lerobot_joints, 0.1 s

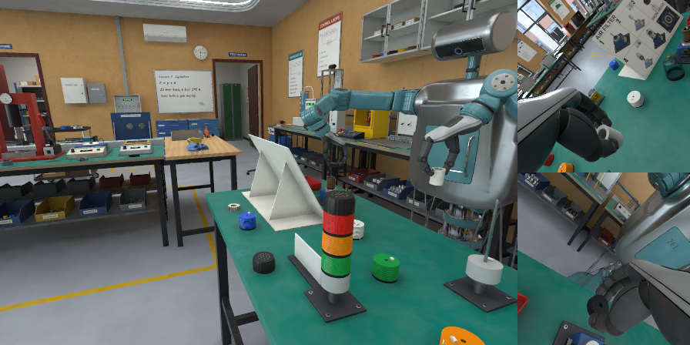R joints 105 38 -109 81 126 -99 -128, 445 -245 150, 1 0 -100, -98 22 -1, 29, tips 14 26 124, 24 69 125, 6 70 125. L joints 54 52 -30 133 60 -95 36, 448 220 225, 0 0 -100, -94 34 0, 22, tips 15 -29 124, 21 -63 125, 4 -67 125. Torso joints 288. Base. Camera 1084 731 398, -29 -92 -25, -95 31 -2
{"right_j1.pos": 104.9, "right_j2.pos": 38.5, "right_j3.pos": -108.7, "right_j4.pos": 80.6, "right_j5.pos": 126.5, "right_j6.pos": -99.3, "right_j7.pos": -128.0, "right_grip.pos": 30, "right_thumb_x.pos": 13.6, "right_thumb_y.pos": 25.7, "right_thumb_z.pos": 123.7, "right_index_x.pos": 24.4, "right_index_y.pos": 68.7, "right_index_z.pos": 124.7, "right_middle_x.pos": 6.0, "right_middle_y.pos": 69.8, "right_middle_z.pos": 124.8, "left_j1.pos": 54.3, "left_j2.pos": 52.1, "left_j3.pos": -29.6, "left_j4.pos": 132.5, "left_j5.pos": 59.6, "left_j6.pos": -94.9, "left_j7.pos": 36.5, "left_grip.pos": 23, "left_thumb_x.pos": 14.8, "left_thumb_y.pos": -28.7, "left_thumb_z.pos": 123.8, "left_index_x.pos": 21.0, "left_index_y.pos": -63.4, "left_index_z.pos": 124.6, "left_middle_x.pos": 4.0, "left_middle_y.pos": -67.2, "left_middle_z.pos": 124.8, "t1.pos": 287.6, "forward.pos": 0.0, "left.pos": 0.0, "turn_left.pos": 0.0}

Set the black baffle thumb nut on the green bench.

{"right_j1.pos": 104.7, "right_j2.pos": 54.8, "right_j3.pos": -111.0, "right_j4.pos": 91.6, "right_j5.pos": 129.3, "right_j6.pos": -85.5, "right_j7.pos": -110.1, "right_grip.pos": 14, "right_thumb_x.pos": 14.1, "right_thumb_y.pos": 40.2, "right_thumb_z.pos": 120.0, "right_index_x.pos": 22.5, "right_index_y.pos": 61.5, "right_index_z.pos": 123.6, "right_middle_x.pos": 5.8, "right_middle_y.pos": 62.0, "right_middle_z.pos": 122.5, "left_j1.pos": 54.6, "left_j2.pos": 52.0, "left_j3.pos": -29.6, "left_j4.pos": 132.5, "left_j5.pos": 59.6, "left_j6.pos": -95.1, "left_j7.pos": 36.5, "left_grip.pos": 7, "left_thumb_x.pos": 14.4, "left_thumb_y.pos": -37.9, "left_thumb_z.pos": 121.7, "left_index_x.pos": 20.7, "left_index_y.pos": -59.6, "left_index_z.pos": 123.6, "left_middle_x.pos": 4.5, "left_middle_y.pos": -61.9, "left_middle_z.pos": 123.1, "t1.pos": 287.0, "forward.pos": 0.0, "left.pos": 0.2, "turn_left.pos": 0.0}
